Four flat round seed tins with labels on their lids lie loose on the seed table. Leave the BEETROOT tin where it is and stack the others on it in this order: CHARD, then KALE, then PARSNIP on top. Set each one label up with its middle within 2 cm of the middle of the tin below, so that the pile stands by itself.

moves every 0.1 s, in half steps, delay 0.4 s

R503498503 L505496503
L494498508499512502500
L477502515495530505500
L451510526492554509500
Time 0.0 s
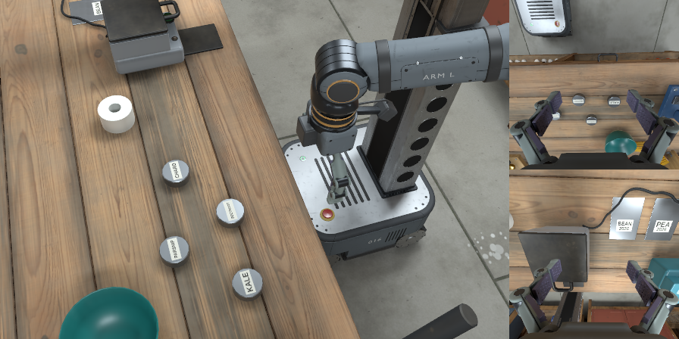C554 R420691518500600500469500595106e498635543 L529684381500600500531500405106e608607388

L424518539488574510500
L400524550482590511500
L385530558478604510500
L380532559472616510500
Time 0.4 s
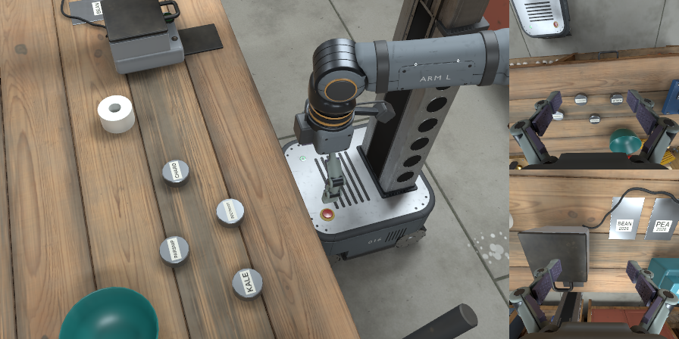C554 R420691518500600500470500595106e498635543 L527684382499600499523500403106e608611389

L380536559467624507500
L382540559461630503500
L383544556456632500500
L383548556451632495500
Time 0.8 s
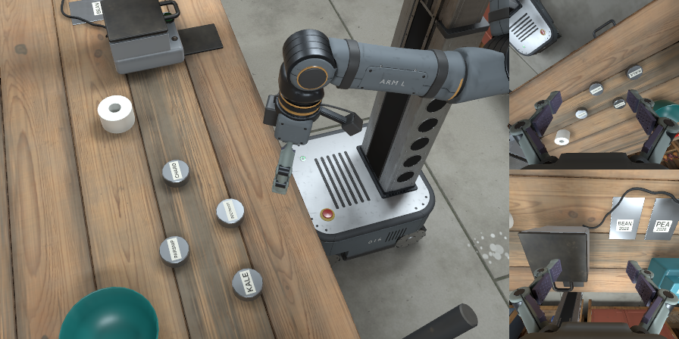C554 R420691518500600500469500595106e498635543 L512688388491599494475492403106e599641403

L385550556448630492500
L387556555445626489500
L392560552444620485500
L401562547445612482500
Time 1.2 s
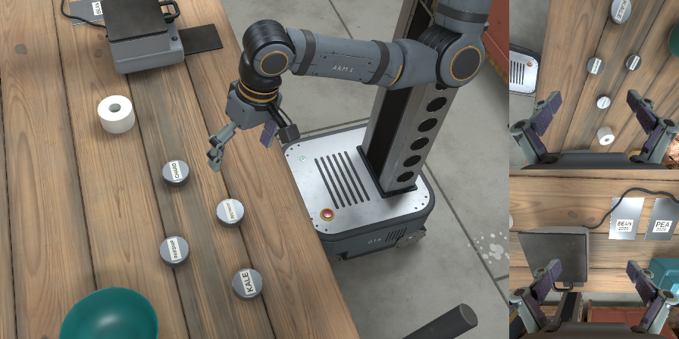C554 R420691518500600500470500595106e498635543 L493695397481597484420476445106e582658424

L414560541447602482500
L435554533453588482500
L453546524460574482500
L473532514469552486500
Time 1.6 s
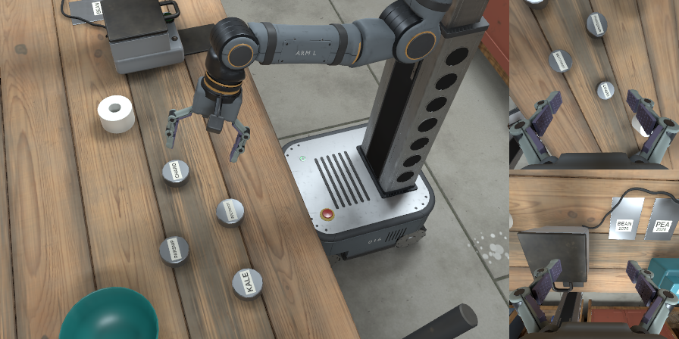C554 R420691518500600500469500595106e498635543 L476704405473593473404476513106e569662443

L488518508481532493500
hold
hold
hold
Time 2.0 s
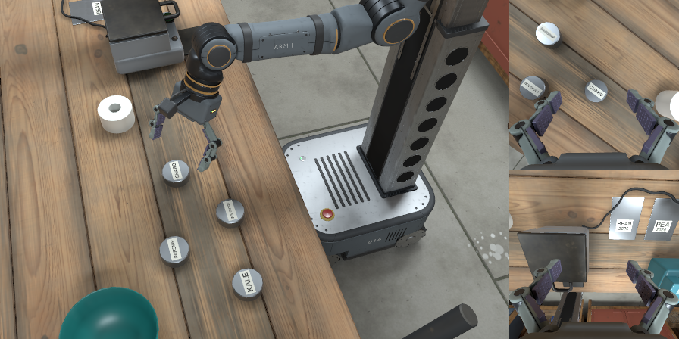C554 R420691518500600500469500595106e498635543 L465713410468588465420495560106e562661453

hold
hold
hold
hold
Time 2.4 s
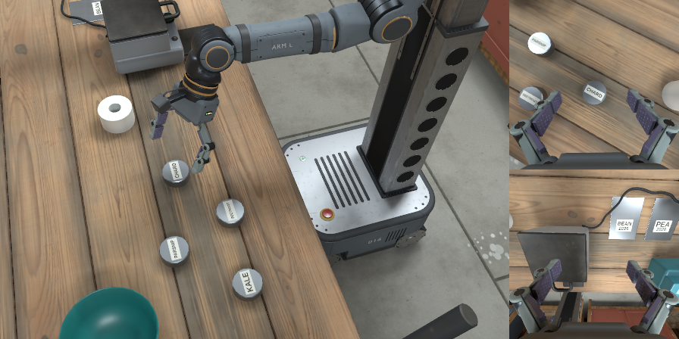C554 R420691518500600500469500595106e498635543 L464714410466587463426500567106e561661455

L504496501
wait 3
L502500499500500500480
L499514498
L498530499
L498548499
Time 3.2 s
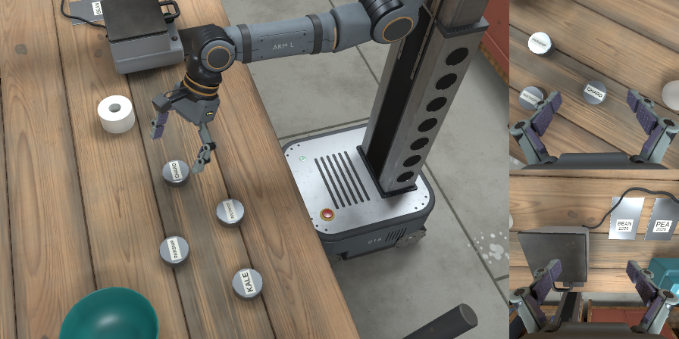C554 R420691518500600500469500595106e498635543 L464714410466587463426500567106e562661455

L499554498
L502550499
L502540501
L502524501
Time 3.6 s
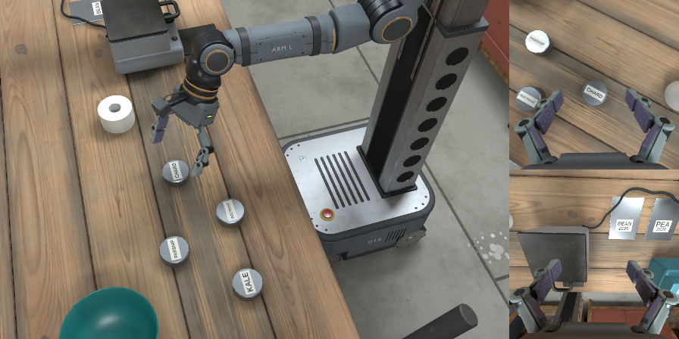C554 R420691518500600500469500595106e498635543 L464717410467587463426500567097e561661454

hold
hold
hold
hold
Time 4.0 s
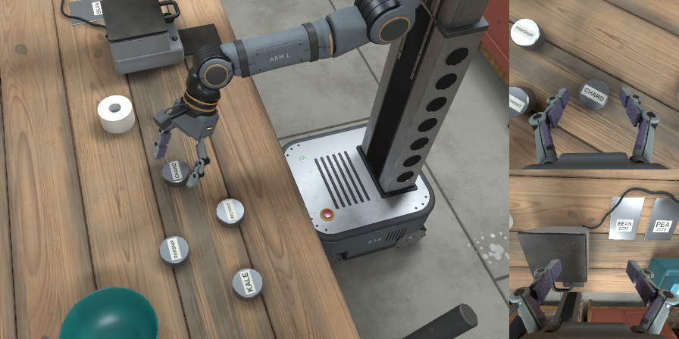C554 R420691518500600500469500595106e498635543 L463725410467587463426500567086e560660453

L502498501500498500460
L502498501500498500460
L502496501500500500460
hold
L502496499500500500461
L504498499
hold
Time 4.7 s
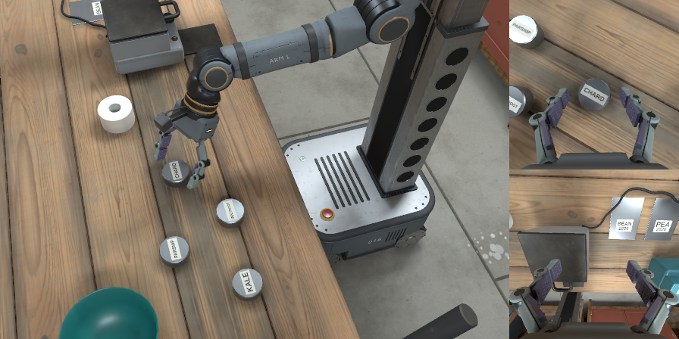C554 R420691518500600500469500595106e498635543 L463726410467587463426500567086e559660453

hold
L502498501
hold
hold
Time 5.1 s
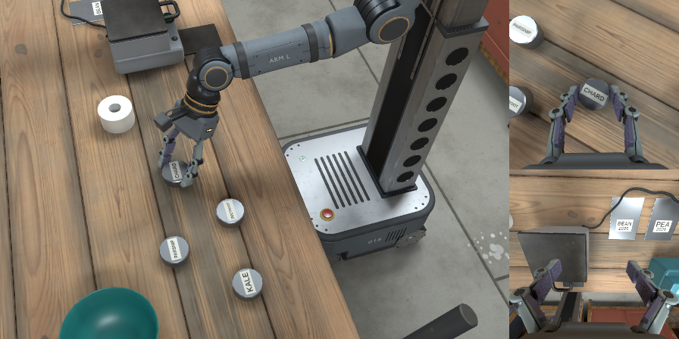C554 R420691518500600500469500595106e498635543 L463726410467587463426500567055e559660453

L504480499
L510462497
L530436483
L556426469
L579438455
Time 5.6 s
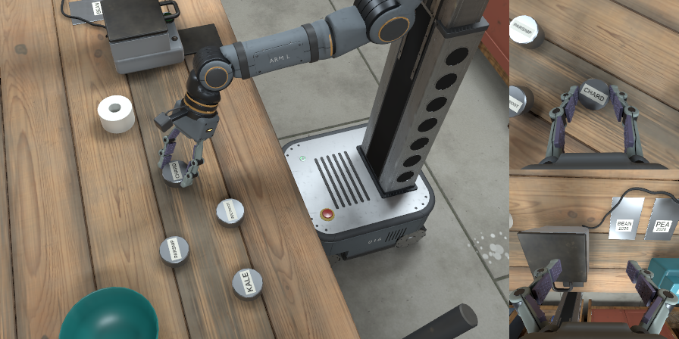C554 R420691518500600500469500595106e498635543 L464726410467587463426500567054e560660453

L589458447
L582480452498502501500
L564492463
L540498478
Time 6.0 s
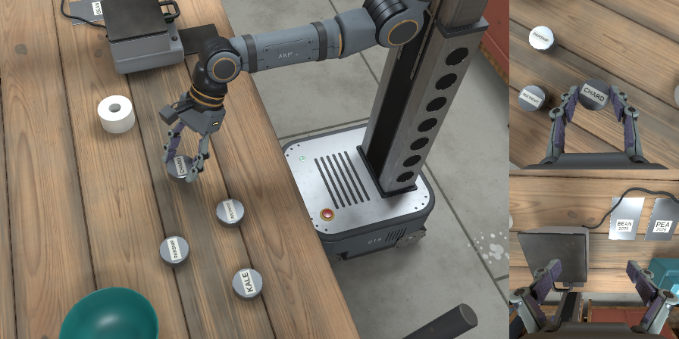C554 R420691518500600500469500595106e498635543 L468717407467587463426500567054e564662453

L520498490
hold
hold
hold
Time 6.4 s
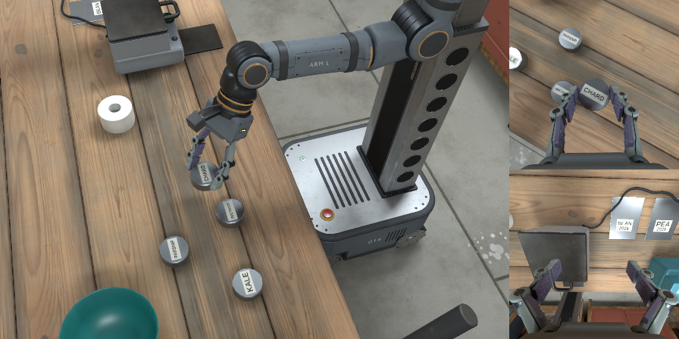C554 R420691518500600500469500595106e498635543 L480714400466586463426500567054e576664447

hold
L513498488
L524500476
L537500462
L543504454
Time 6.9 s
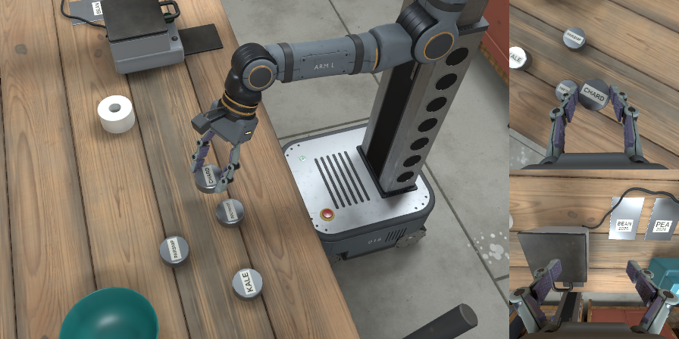C554 R420691518500600500469500595106e498635543 L481714399466586463426500567054e579665446

L545508454502498499500
L542512457
L532520468
L523526479
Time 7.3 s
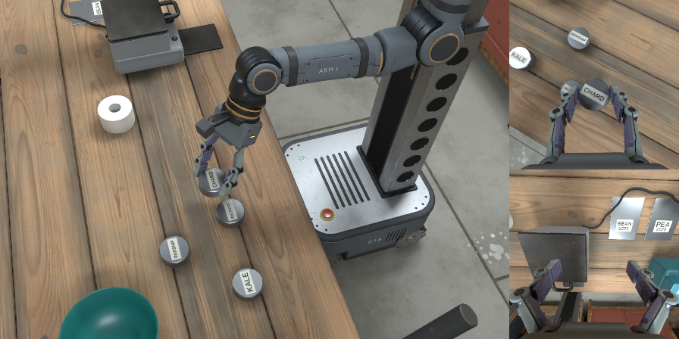C554 R420691518500600500469500595106e498635543 L484714396466586463426500567054e581664443

L513526488
L507522496
L504514499
hold
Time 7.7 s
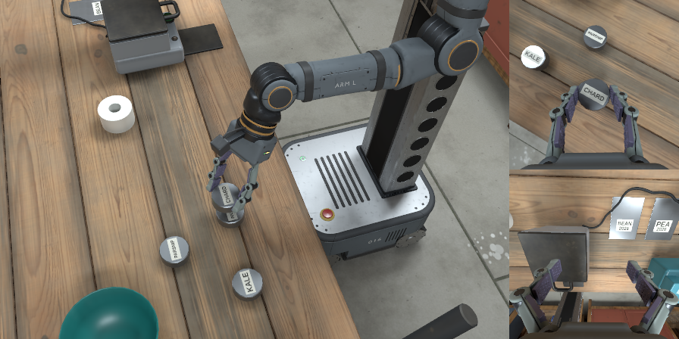C554 R420691518500600500469500595106e498635543 L490716389466587463426500567054e587663436

hold
hold
hold
hold
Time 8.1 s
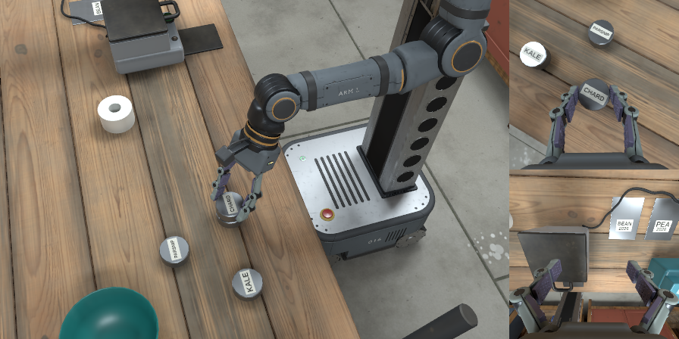C554 R420691518500600500469500595106e498635543 L492720387467587463426500567054e588663436

L501498504
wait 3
L502498501500500500532
hold
hold
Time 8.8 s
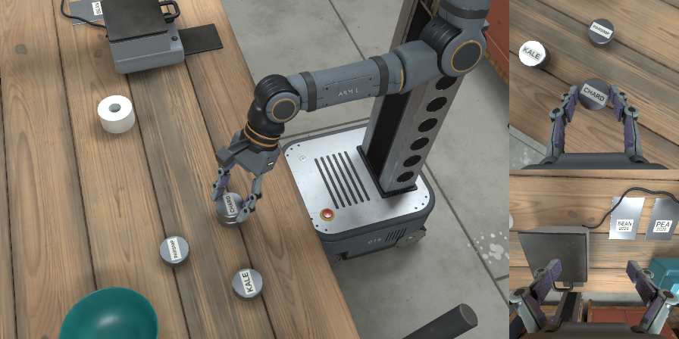C554 R420691518500600500469500595106e498635543 L492720387467587463426500567054e587663436

hold
hold
hold
hold
hold
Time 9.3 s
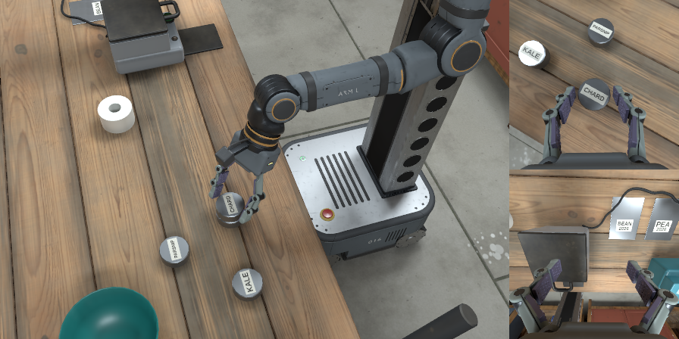C554 R420691518500600500469500595106e498635543 L492720388467587463426500567073e587663436

L503476497
L504454486
L513442452
L523446414
L531464383
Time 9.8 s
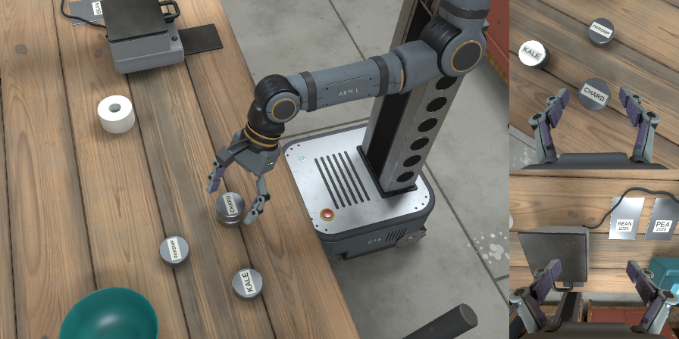C554 R420691518500600500469500595106e498635543 L492720387467587463426500567086e587663436

L534484365
L534500365498500501500
L533510374
L528514401
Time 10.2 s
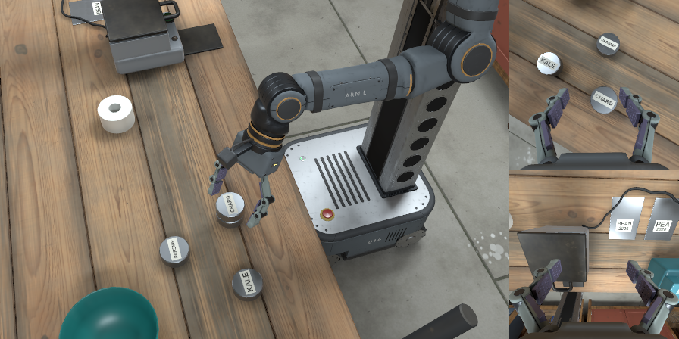C554 R420691518500600500469500595106e498635543 L494713380467587463426500567086e589661429

L521514427
L513510459
hold
hold
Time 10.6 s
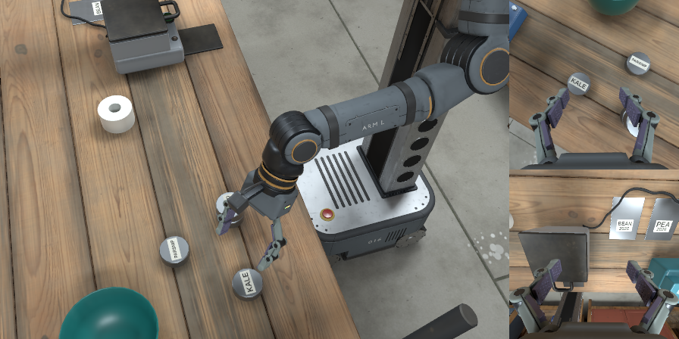C554 R420691518500600500469500595106e498635543 L499713359467587463426500567086e591653416

L502498501
hold
hold
L502514501500502500500
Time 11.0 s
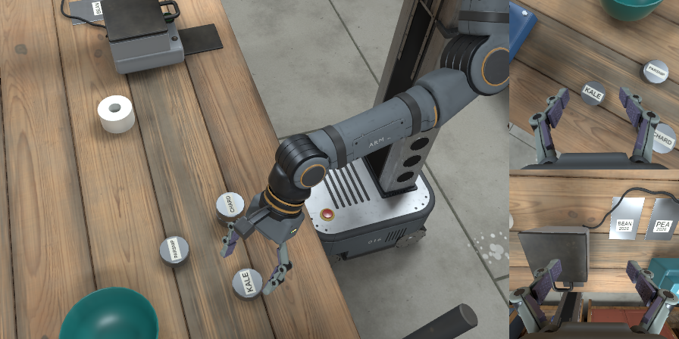C554 R420691518500600500469500595106e498635543 L500715351466587463426500567086e590651412

L502530501
L502544501
L502550501
L502544501
L503536503
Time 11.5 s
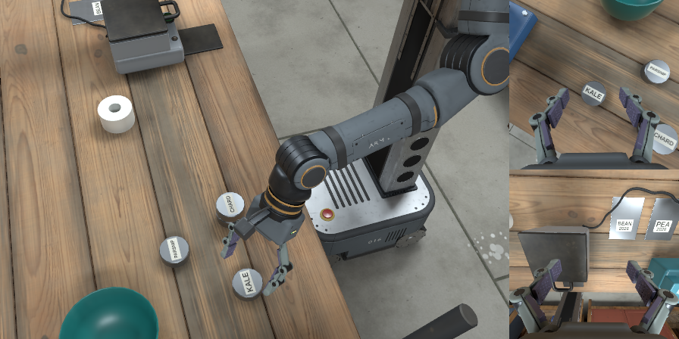C554 R420691518500600500469500595106e498635543 L501716351466586463426500567086e590651413

L503520503
hold
hold
hold
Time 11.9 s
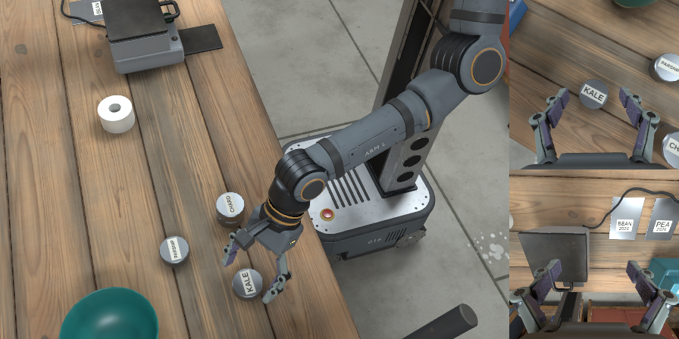C554 R420691518500600500469500595106e498635543 L501724351466587463426500568086e586652415

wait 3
L501496502
hold
hold
L501496502500500500460
L502496501500500500460
L502496501500500500460
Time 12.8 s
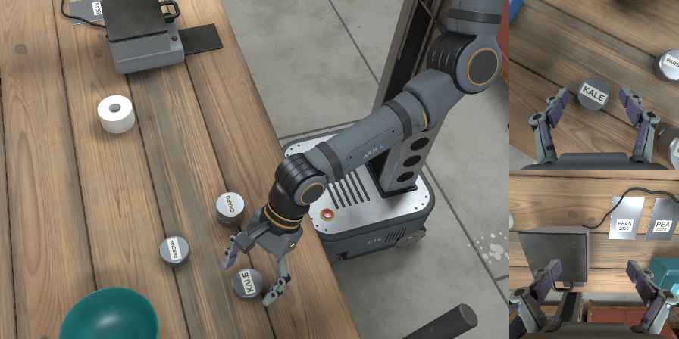C554 R420691518500600500469500595106e498635543 L501726351466587463426500568086e585653416

L502496501500500500460
L501496504500500500469
hold
hold
hold
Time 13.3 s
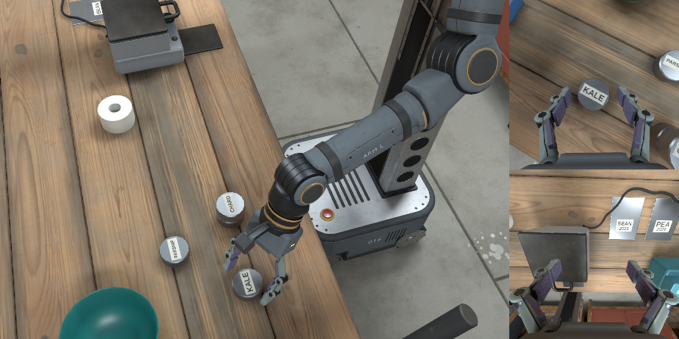C554 R420691518500600500469500595106e498635543 L501726351466587463426500568073e585653416

hold
hold
L503482503
L504464505
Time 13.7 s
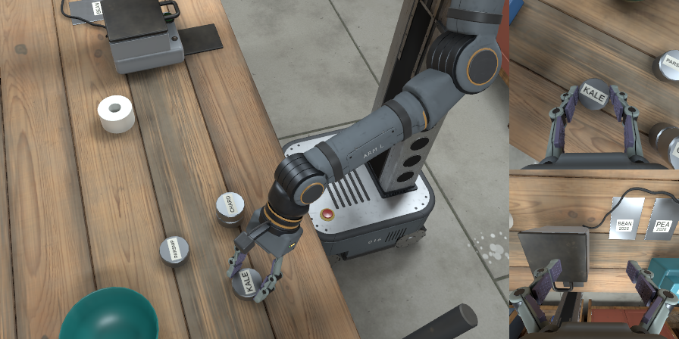C554 R420691518500600500469500595106e498635543 L501726351466587463426500568054e585653416

L504436515500502500500
L504416530500504500500
L506410559500506500500
L509420583500508500500
L510444599500510500500
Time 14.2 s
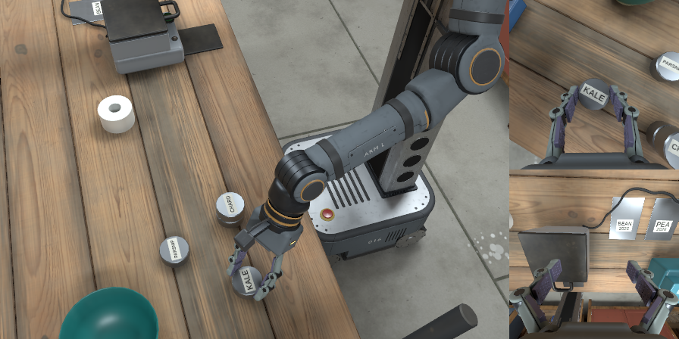C554 R420691518500600500469500595106e498635543 L501723351466587463426500568054e586653415

L510468599500510500500
L510486585
L506496565502506499500
L505500540
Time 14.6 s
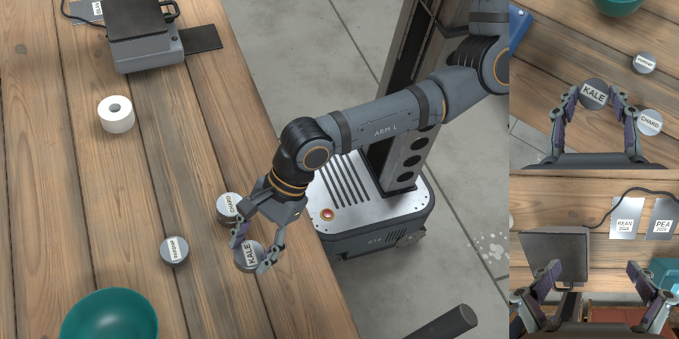C554 R420691518500600500469500595106e498635543 L502711360465586464428500570054e595651413

L502500522
hold
hold
hold
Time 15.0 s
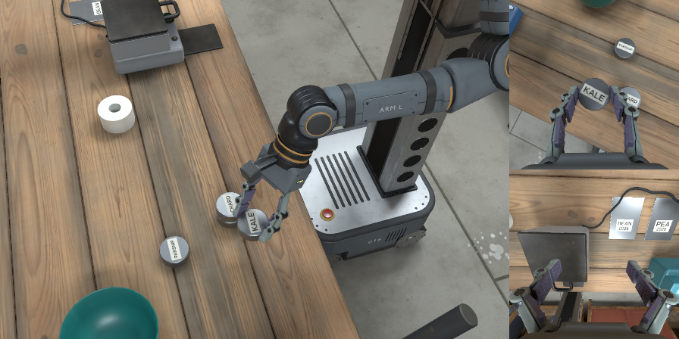C554 R420691518500600500470500595106e498635543 L503708372464586465431500573054e601652416

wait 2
L492498515
L480498531
L468498547
L458500556
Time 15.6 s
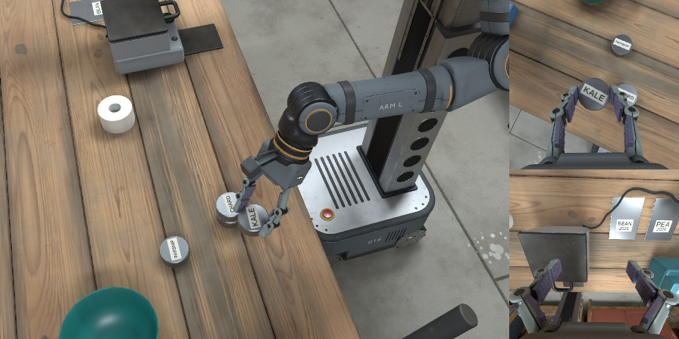C554 R420691518500600500469500595106e498635543 L503709374464587466432500573054e602652417

L456504558
L458510556499502502500
L469518544
L478524531
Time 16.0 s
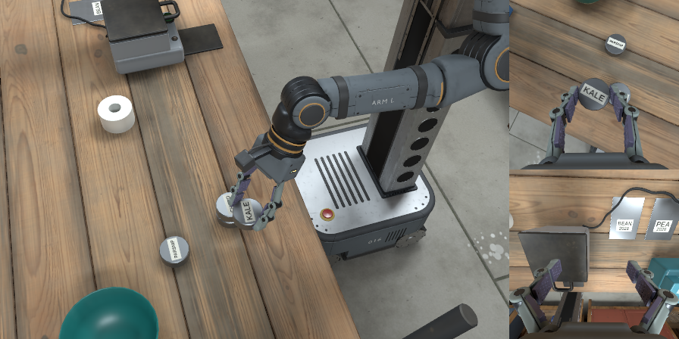C554 R420691518500600500469500595106e498635543 L499709378464587466432500573054e599655420

L488526518
L495524510
L499516504
hold
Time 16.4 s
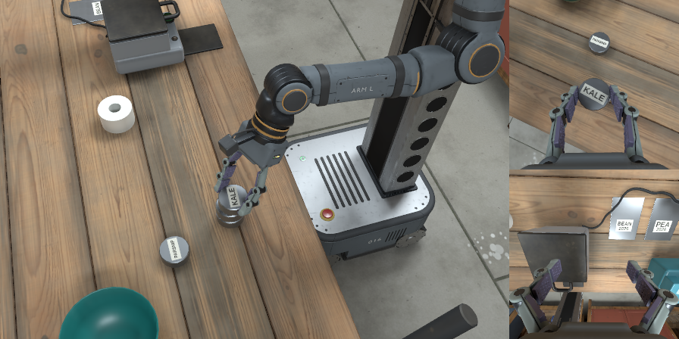C554 R420691518500600500469500595106e498635543 L493711386463586466432500574054e593660429

hold
hold
hold
hold
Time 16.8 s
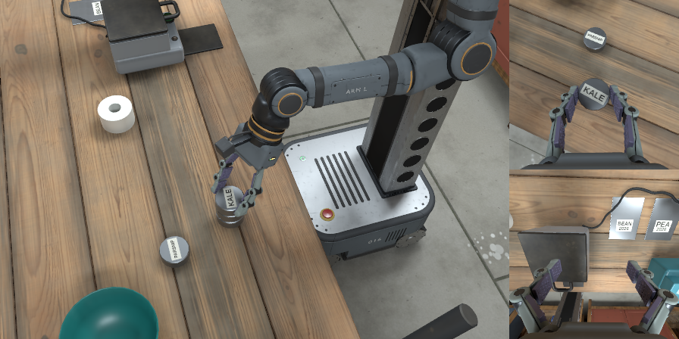C554 R420691518500600500469500595106e498635543 L492715387463586466432500574054e591662433

hold
hold
L502500501
hold
hold
L502500501500500500532
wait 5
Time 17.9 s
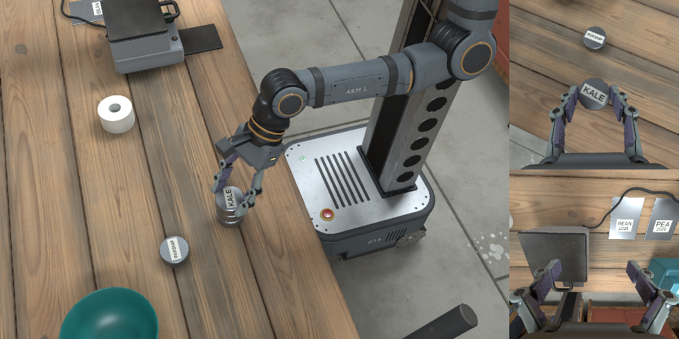C554 R420691518500600500469500595106e498635543 L492715388463586466432500574055e591662433

hold
hold
L499476498
L491458492
